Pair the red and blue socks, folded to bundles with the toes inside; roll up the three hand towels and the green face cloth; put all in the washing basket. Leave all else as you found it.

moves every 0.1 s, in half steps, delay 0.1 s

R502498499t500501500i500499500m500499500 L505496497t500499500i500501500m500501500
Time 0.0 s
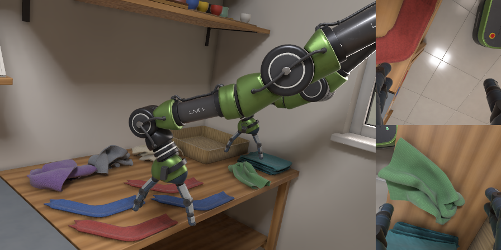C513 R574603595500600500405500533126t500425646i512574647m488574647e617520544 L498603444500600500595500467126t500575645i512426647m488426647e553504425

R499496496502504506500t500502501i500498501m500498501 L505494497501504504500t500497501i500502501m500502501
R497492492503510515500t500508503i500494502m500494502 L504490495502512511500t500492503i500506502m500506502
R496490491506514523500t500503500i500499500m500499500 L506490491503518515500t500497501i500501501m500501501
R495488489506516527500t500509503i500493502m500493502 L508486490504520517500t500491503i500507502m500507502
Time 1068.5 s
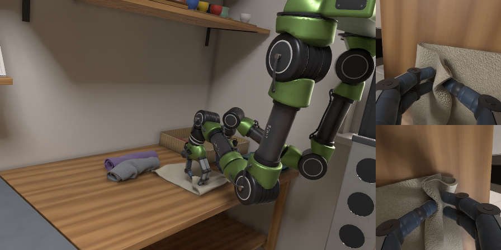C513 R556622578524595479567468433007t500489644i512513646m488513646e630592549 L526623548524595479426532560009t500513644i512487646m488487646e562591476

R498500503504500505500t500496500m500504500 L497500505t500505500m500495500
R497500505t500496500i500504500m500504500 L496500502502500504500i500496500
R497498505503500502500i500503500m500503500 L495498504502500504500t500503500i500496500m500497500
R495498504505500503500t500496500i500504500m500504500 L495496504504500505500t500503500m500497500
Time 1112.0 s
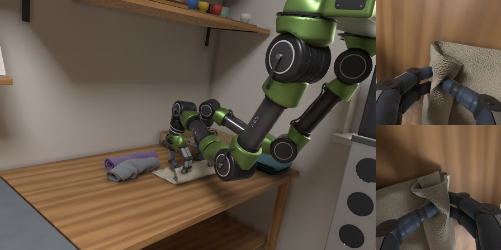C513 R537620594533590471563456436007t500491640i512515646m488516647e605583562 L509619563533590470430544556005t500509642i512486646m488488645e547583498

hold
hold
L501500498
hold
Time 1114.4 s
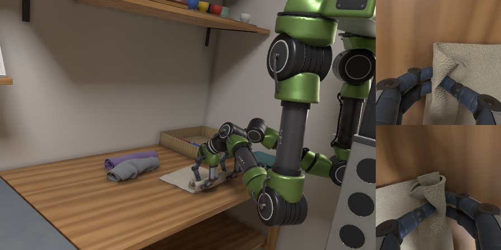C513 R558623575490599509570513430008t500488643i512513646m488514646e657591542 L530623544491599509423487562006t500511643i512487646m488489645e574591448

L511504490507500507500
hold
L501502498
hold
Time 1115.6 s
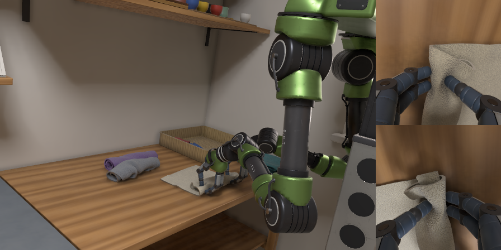C513 R561624572480596518568527432022t500480645i512519647m488519647e669589542 L533624541480596518425473561021t500519645i512481647m488481647e574589437

R505500496496500495500t500492500i500503500m500503500 L505500496496500495500t500509500
R506500494496500495500t500491500i500504500m500504500 L506500494496500495500t500509500i500496500m500497500
R506500494496500495500t500492500i500504500m500504500 L506500494496500495500t500508499i500496500m500496500
R506498494496500495500t500498500i500504500m500504500 L506498494496500495500t500503500i500496500m500496500
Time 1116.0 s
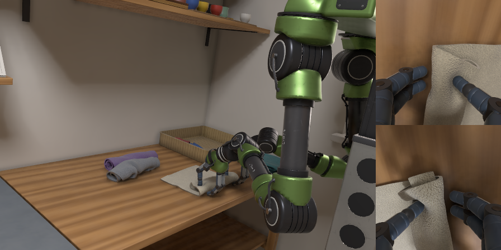C513 R561625571482597516568524431038t500470646i512525647m488525647e668589542 L534625540482597516425476561038t500531646i512475647m488475647e574589437

R505496496496500495500t500502500 L505496496496500495500t500498500
R504488498496500495500 L504488498496500495500t500496500
R501480498496500495500 L501480498494500494500
R500472500494500494500 L500472500494500494500
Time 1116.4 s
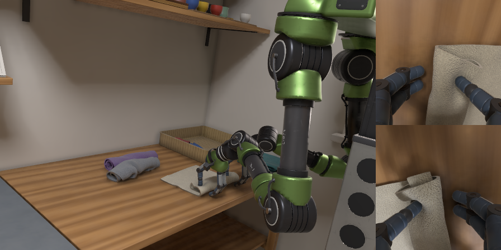C513 R562624571484598514569521431043t500468646i512528647m488528647e667589542 L534624540485598514424480562044t500532646i512472647m488471647e574589438

R499468502494500494500t500501500 L499468502494500494500
R499468502494500494500 L499468502496500495500
R495470504496500495500t500501500 L495470504496500495500i500501500m500501500
R487476513494500494500 L486476510494500494500t500499500i500501500
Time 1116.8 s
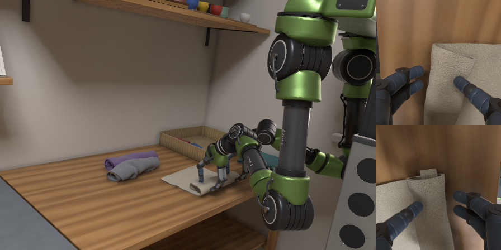C513 R562619571488599511570516430042t500469646i512529647m488529647e664590542 L534619540488599511423484562042t500531645i512471647m488471647e574590442

R477482521494500494500t500501500m500499500 L476482520493500493500
R469486527494500494500 L467486526493500493500t500499500
R466488531495500492500t500502500i500498500 L465488530494500494500m500501500
R465488533495500492500t500501500i500499500 L463490529494500494500t500499500
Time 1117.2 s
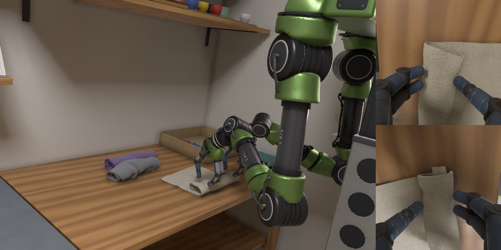C513 R559616574491599507570511430041t500470646i512529647m488528647e656592542 L531616543492599507423489563041t500530646i512472647m488472647e573592450

R466490531493500493500t500502500i500498500m500498500 L465490530494500494500
R466490531494500494500t500501500i500499500m500499500 L464490527494500494500t500496499i500503499m500503499
R465490530494500494500 L463488529494500494500t500499500i500501500m500501500
R465488530494500494500 L465488530494500494500t500496499i500503499m500503499
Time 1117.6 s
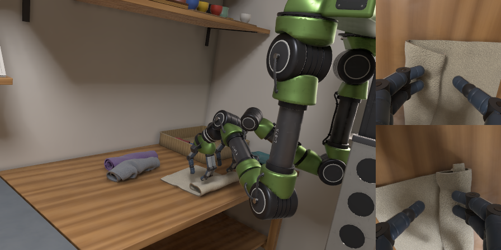C513 R554614579495600504571506429038t500472646i512527647m488527647e645593544 L525614547496600504422494563040t500529645i512472647m488472647e570593461

R467488529494500494500 L466488528494500494500t500500501i500500501m500500501
R478492519496500495500 L477492518m500499500
R489496510 Lm500499500
Lt500501500
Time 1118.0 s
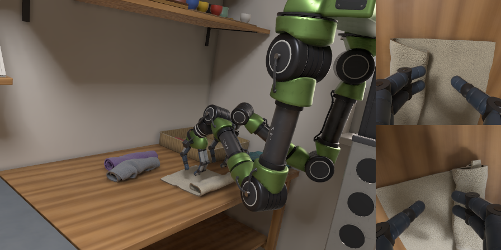C513 R547613584499600500571500429037t500472646i512527647m488527647e635592547 L519613553500600500422500563036t500527646i512474647m488474647e566592470

L503498499500500500500
hold
hold
R484504511 L486502508
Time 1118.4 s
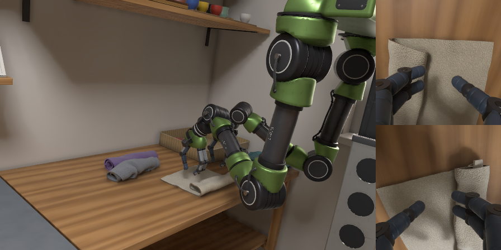C513 R547612585500600500571500429037t500472646i512527647m488527647e634592548 L518613553500600500422500563037t500528646i512474647m488474646e565592471

R468506520498498499500 L470506514498498499500
R454508528 L458510521
R450510530498496496500 L456512522497498498500
R449510532 L457510523498498496500
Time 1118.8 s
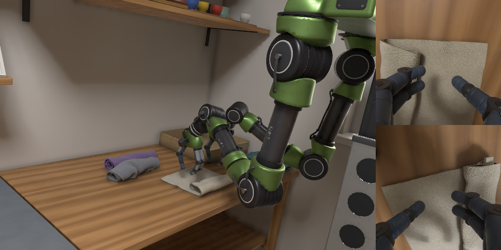C513 R542614588500600499571499430037t500472646i512527647m488527647e630591549 L514614555501600499422501563037t500528646i512474647m488474646e563592474

R450510530499496497500 L456508522
R450508530498496499500 L457508523498498499500
R450510530498496499500 L457508523498496499500
R453512530498498499500 L457512523
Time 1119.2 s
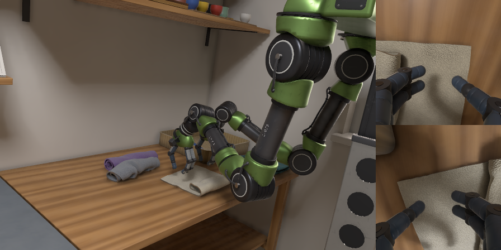C513 R533616593503600498573497432037t500472646i512527647m488527647e620589553 L506616559503600497421504562037t500528646i512474647m488474646e559590480

R456516529498498499500 L461516520498498499500
R463520524497498498500 L468522518497498498500
R471526520 L476526516498500496500
R484528514498500499500 L486528510
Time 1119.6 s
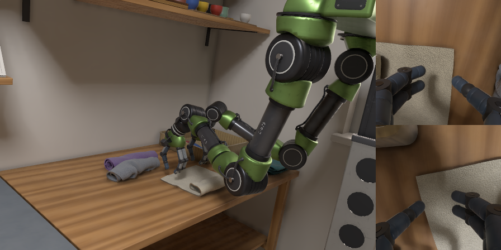C513 R525618598504600496574495433037t500472646i512527647m488527647e613586557 L499619563504600496420506560037t500528646i512474647m488474646e555589485

R490526508 L492526505
R499524502500500500500 L497524501
R500522500 L500522500
hold
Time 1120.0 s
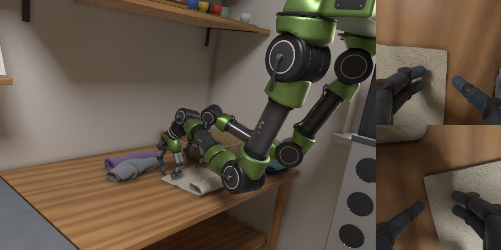C513 R523623600505600495574493433037t500472646i512527647m488527647e611586558 L497623565506600495421507560037t500528646i512474647m488474646e554588486

L503506499
hold
R501500498
hold
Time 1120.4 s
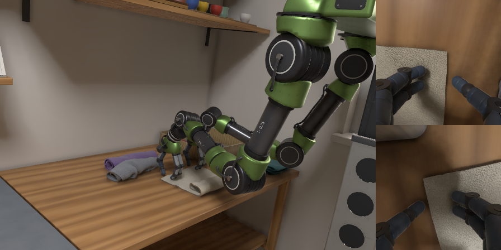C513 R523625600505600495574493433037t500472646i512527647m488527647e611586558 L497625565505600495421507560037t500528646i512474647m488474646e554588486

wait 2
L501500498
R503502499 L501502498
R503504499t500501500i500499500m500499500 Lt500497500i500502500m500502501
R504506498t500504499i500496499m500496499 L501504498t500496499i500504499m500502500
R504506498t500504500i500496500m500496500 L504504498t500497500m500503500
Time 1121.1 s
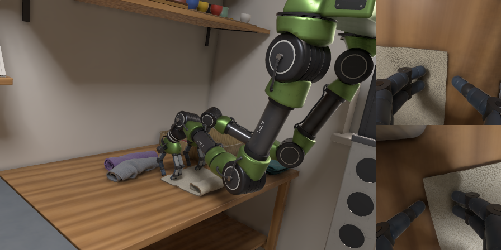C513 R523626600505600495574493433037t500472646i512527647m488527647e611586558 L497626565505600495421507560037t500527646i512474647m488474647e554588486

R505504496t500505499i500496499m500496499 Lt500496499i500504499m500504499
R505504496t500513496i500490497m500490497 L504502498t500491497i500508498m500508498
Rt500522491i500482494m500482494 L504502498t500499500i500501500m500501500
R502504497t500523489i500481493m500481493 L504502498t500491497i500507498m500507498
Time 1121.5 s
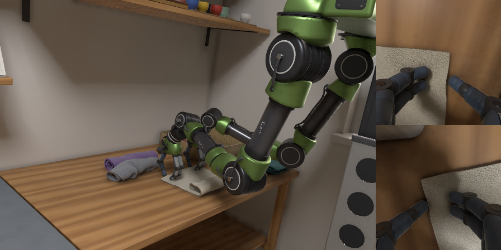C513 R523627600505600496574494433026t500479644i512522646m488522646e612586558 L498626564505600495421507560026t500522644i512479646m488478646e554589486

R502502497t500517492i500485495m500485495 L505502496t500484494i500513496m500514496
R504502498t500511496i500489497m500489497 L505504496t500477490i500518494m500519494
R505502496 Lt500482492i500515495m500516495
R505506496t500513495i500489497m500489497 L504502498t500488495i500512496m500512496
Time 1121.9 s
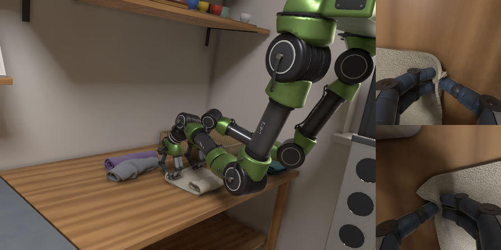C513 R523627599505600495574493433001t500492639i512510642m488510642e612586557 L498627564505600495421507560006t500510641i512488643m488487644e555589485

Rt500514494i500488496m500488496 L504502498t500488495i500512496
R505506496t500515493i500488495 L504504498m500512496
Ri500487495m500487495 L505504496t500487494i500512495m500513495
R506506494 Li500513495
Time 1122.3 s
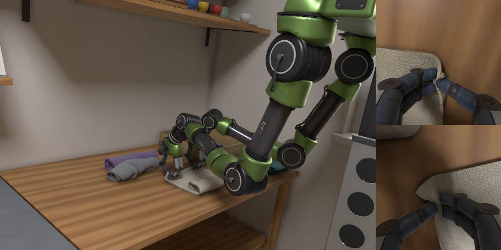C513 R524627599504600496574494433001t500492641i512509644m488510644e613586557 L499627564505600495421507560000t500506640i512492643m488491643e555589485

L505504496t500486494
R508506495 L505504496t500486493
Rt500516493 Lm500513494
Lt500485493i500513494m500514494
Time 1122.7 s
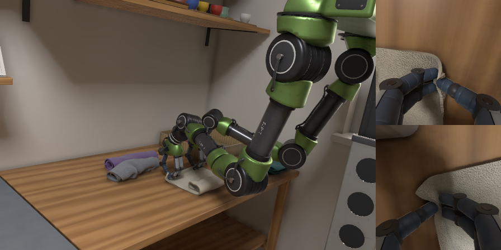C513 R524627599504600496574494433001t500492641i512509644m488509644e613587557 L499627564505600496421507560000t500506640i512492644m488491644e555589484

Rt500516492i500487494m500486494
Rt500516492i500486494 L502506497
R504508498
Lt500485492i500514494m500515494
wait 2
R508492495 L506494494
R511476493 L507482493499498502500
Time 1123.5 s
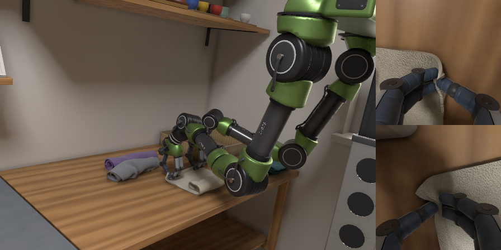C513 R524627599504600496574494433001t500492641i512509644m488510644e613587557 L499627563505600496421507560000t500506641i512492644m488491644e555589484

R514462490 L509472489501498503500t500484492m500515493
R515454488502500501500 L509464489i500514493
R518452486503500502500 L513462487502500504500
R522452483503500502500 L516464486502500504500
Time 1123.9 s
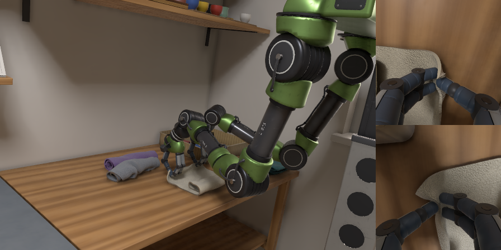C513 R526621597504600496574494433001t500492641i512509644m488510644e614587556 L500622562504600496420506560000t500506641i512492644m488491645e556589483

R524452480505500503500 L520466484502500504500i500515493
R527452477 L521464482504500505500
R530454474504500505500 L523466482t500484491
R531456473 L524468480505500503500m500516493
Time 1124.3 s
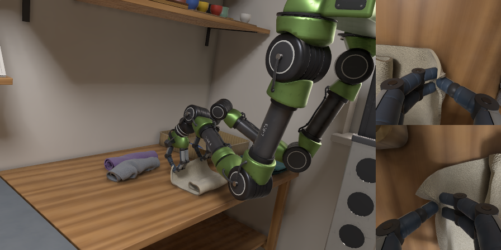C513 R530613594502600499574497433001t500492641i512509644m488510644e617588554 L503616559501600498420502560000t500506641i512493645m488491645e558590481

R535462470504500505500 L527470479504500505500
R539468468504500505500 L530474474504500505500
R541474465504500505500 L534478472504500505500
R545478462504500505500 L535480470504500505500
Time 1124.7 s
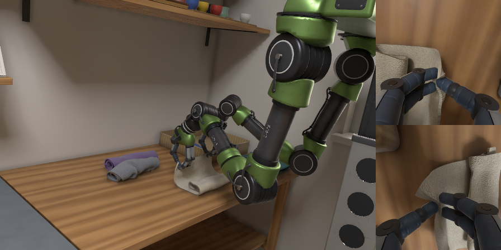C513 R536607589499600501574501433001t500492641i512509644m488510644e622590552 L508611556499600501420499560000t500506641i512493645m488491645e561591477

R545480462505500503500 L535482470504500505500
R546480460505500503500 L535484470504500505500
R545482462504500505500 L535484470506500506500
R545486462504500505500 L535488470506500506500
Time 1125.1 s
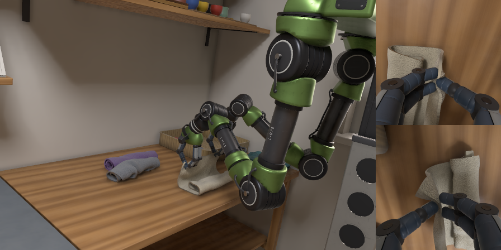C513 R544603582496600504574505433001t500492642i512509644m488510644e630591548 L514609551496600503420494560000t500506641i512493645m488491645e565592470

R544494464504500505500 L534494472504500505500
R543500466504500505500 L534500472504500505500
R542508467504500505500t500517491 L531504473504500505500
R542512467506500506500 L531508473504500505500
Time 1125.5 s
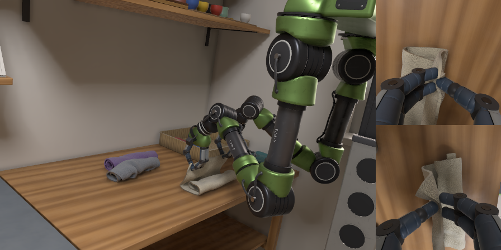C513 R550602577493600506574509433001t500492642i512509644m488509644e639592545 L519607547493600506420490560000t500506641i512493645m488491645e569593463

R540514466506500506500 L531510473506500506500t500483491
R540516466506500506500 L533512474506500506500
R539516468504500505500 L533512474506500506500
R539520468504500505500 L530514474504500505500
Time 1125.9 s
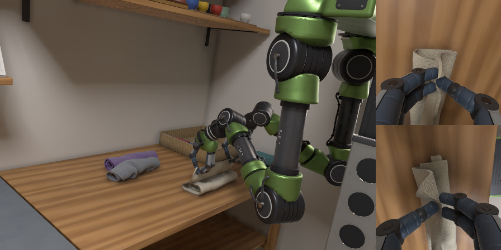C513 R557604571490599510573514433001t500492642i512509644m488509644e651592543 L524609542489599509421486559000t500506642i512493645m488491645e573592453

R536524473504500505500 L527518477504500505500
R532530475504500505500 L526522478504500505500
R528536478506500506500 L523524482506500506500
R527538479506500506500 L523526482506500506500
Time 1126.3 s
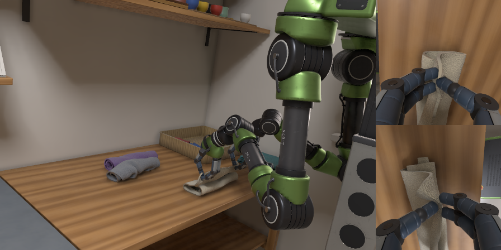C513 R563609566487598512573518434001t500492642i512509644m488509644e662591543 L529613538486598512421481559000t500506642i512493645m488491645e575591444

R526540481506500506500m500486494 L522528483506500506500
R525538483504498505500 L521526482504500505500
R517526487 L515518488
L507508493502500501500
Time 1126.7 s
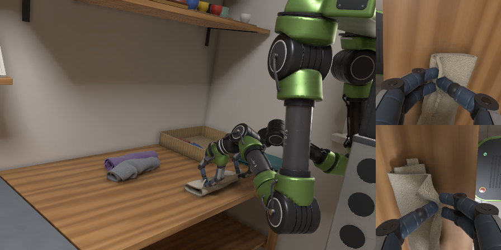C513 R567616563483597516572523435001t500492642i512509644m488509644e672588545 L533617535483597515422477558000t500506642i512493645m488491645e575588436

hold
hold
L500500500
hold
R504504498502502501500 L505502496
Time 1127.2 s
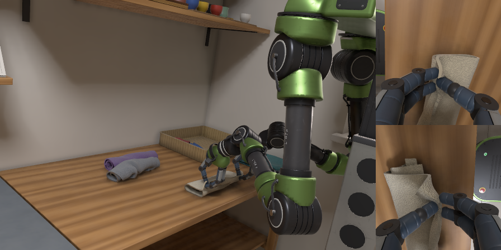C513 R568617562483597516572523435001t500492642i512509644m488509644e674588546 L533618535482597515422477558000t500506642i512493645m488491645e576588434

R510510492 L511506490502500501500
R516516486 L516510486
R518518486501500503500 L518514483
R518520486 L518516483502502501500
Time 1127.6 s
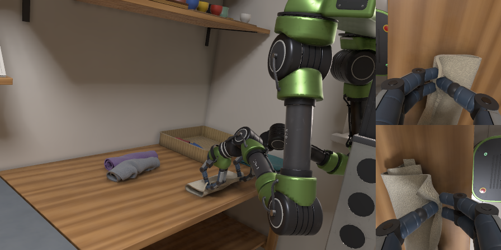C513 R569618561483597516572524435001t500492642i512509644m488509644e675587547 L535619534482597516422476558000t500506642i512493645m488491645e575587432

R515522488 L518516483
R514522490 L517518485
R511522490 L516518486
R507518493 L512516489
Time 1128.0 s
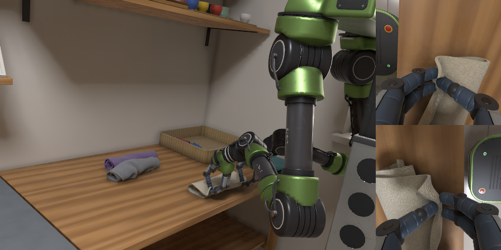C513 R572622559482597517572525435001t500492642i512509644m488509644e679586549 L538622531482597517423475559000t500506642i512493645m488491645e574585427

R505512496 L507510493
hold
L501502498
hold
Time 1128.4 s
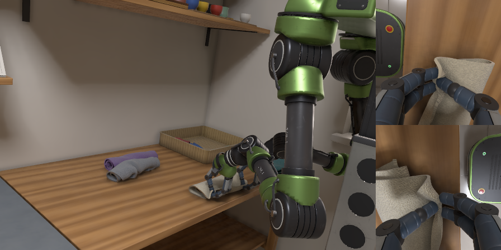C513 R573624558482597516572525435001t500492642i512509644m488509644e680585550 L539624530482597517423475559000t500506642i512493645m488491645e574584425

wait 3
R500500500
hold
hold
R503500499t500515493i500487495m500488495 L502500497498498499500t500485492i500513494m500514494
R505498496499500497500t500505498i500496498m500496498 L506500494t500495498i500504498m500506498
R506498494t500493503i500506502m500506502 L509498494t500509503i500493501m500495501
R506498494498500496500t500489503i500509502m500509502 L509498494497500498500t500511504i500491502m500493502
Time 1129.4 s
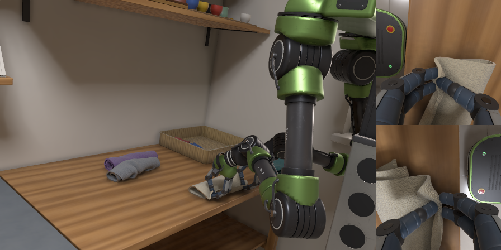C513 R573624558482597516572524435001t500491642i512510645m488509644e680585550 L540624529482597516422476558000t500506642i512492645m488491645e573584425

R507498493t500484503i500513502m500513502 L508498491t500518504i500486502m500487502
R509498494t500491502i500507501m500507501 L507498493498500496500t500512502i500493501m500493501
R507498493497500498500t500493501i500507501m500507501 L507498493t500515501i500492500m500491500
R506496494t500496500i500504500m500505500 L509496494498500496500t500509500i500497500m500497500
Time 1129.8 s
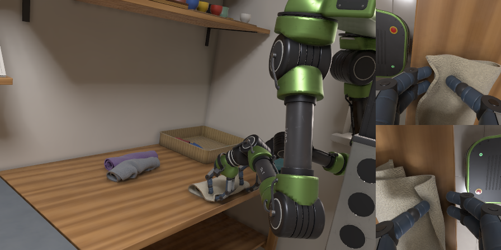C513 R574624557484597515572523434025t500478645i512521647m488520646e680585550 L541624528483597515422478559023t500521646i512481647m488481647e573584424

R502490497496500495500t500495500i500505500m500506500 L506492494495500497500t500512500i500494500m500493500
R501484498496500495500t500497500m500503500 L504486498496500495500t500505499i500495500
R500478500496500495500t500496500i500505500m500505500 L501482498494500494500t500501500i500494500m500494500
R499478502496500495500 L500480500494500494500t500499500i500493500m500494500
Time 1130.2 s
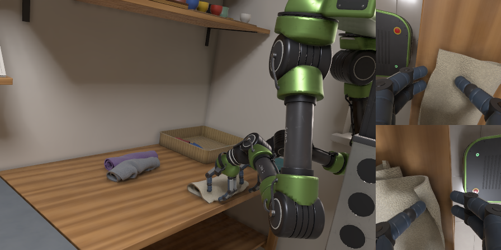C513 R575623556485598514572520434034t500473646i512525647m488525647e679585550 L542623527485598513422480559039t500532646i512476647m488476647e573584425

R498476503494500494500t500495500i500505500m500506500 L499478502494500494500m500495500
R493476503494500494500m500503500 L498478503494500494500t500502500i500495500m500495500
R487478509494504494500t500494500i500506500m500506500 L495480508497502493500t500504500i500495500m500495500
R481482512494508494500t500497500i500504500m500503500 L490480512497504493500t500503500
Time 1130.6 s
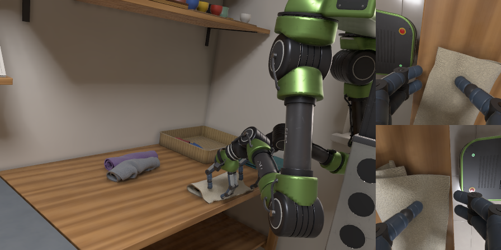C513 R574619557489599510573515433045t500468646i512530647m488531647e677586548 L542619527489599510421485560047t500533646i512469647m488469647e574586428

R476482516496510495500t500493500i500507500m500507500 L488482516497504493500t500506500i500494500m500494500
R473484516496512495500t500496500i500504500m500504500 L487482518498506492500t500503500i500497500m500496500
R472484518496512495500t500492500i500508500m500508500 L486484519500506493500t500507500i500493500m500493500
R472484518493512496500t500497500i500503500m500504500 L486484519500506493500t500503500i500496500m500496500
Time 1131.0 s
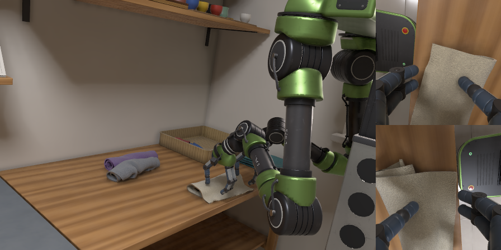C513 R571616559492599508570511429057t500462646i512536647m488536647e669589545 L540616529494599508422490562057t500538646i512463647m488463647e575588434

R472482518493512496500t500492500i500508500m500508500 L486484519500506493500t500508500i500492500m500492500
R472482518495512497500t500496500i500504500m500504500 L486482519498506492500t500504500i500496500m500496500
R472484518496512495500t500492500i500508500m500508500 L486484519498506492500t500508500i500492500m500492500
R475486517496510495500t500496500i500504500m500504500 L486486519498506492500t500504500i500496500m500496500
